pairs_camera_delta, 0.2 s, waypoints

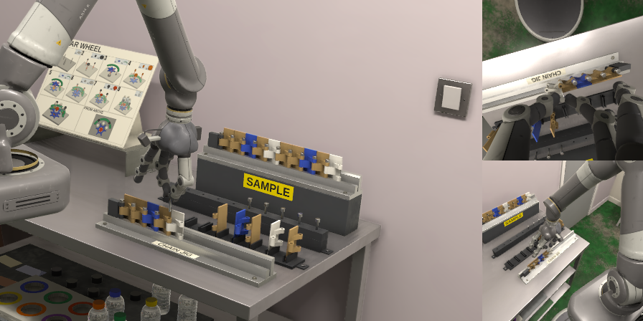R -165 69 1889, -13 93 35, -60 -35 72, 7, tips 0 -16 175, 30 100 175, 0 13 177, -30 94 176. Base. Camera 775, 8 -95 -29

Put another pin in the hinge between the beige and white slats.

position x=-1 y=+9 z=+4 rotation rx=+0.0 ry=+0.0 rz=-0.1 grip=-7 thumb thumb_x=+0 thumb_y=+8 thumb_z=-3 index index_x=+0 index_y=+0 index_z=+0 middle middle_x=+0 middle_y=-13 middle_z=-5 ring ring_x=+0 ring_y=+0 ring_z=+0 | base forward=+0 left=+0 turn_left=+0.0
